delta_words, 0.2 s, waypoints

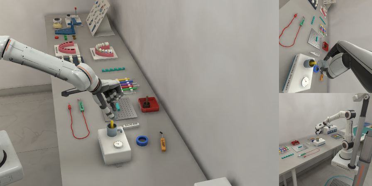R -91 821 1181, 41 91 -2, 13 -3 99, 17, tips 21 39 176, 21 91 178, 10 64 89, -14 60 80, -31 60 72. Base. Camera 1028, 2 52 85, 100 -3 0

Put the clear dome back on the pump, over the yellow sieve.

R left 10 down 8 away 8 tipleft 1 close 15t502517496i502485495m500499500r500500500l501499501 B500500500
